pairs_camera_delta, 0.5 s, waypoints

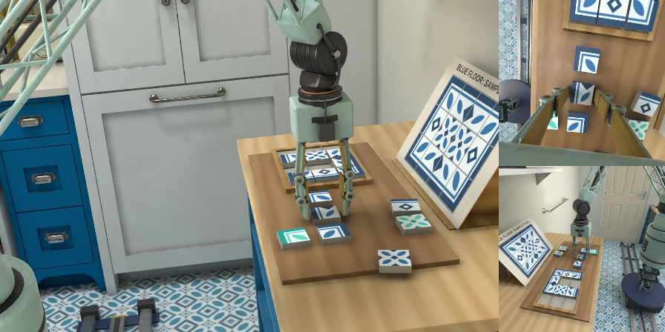R 163 85 1404, 8 92 38, 99 -11 5, 69. Camera 667, -8 -92 -38

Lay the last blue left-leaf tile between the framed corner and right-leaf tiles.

position x=-1 y=-3 z=-1 grip=-17
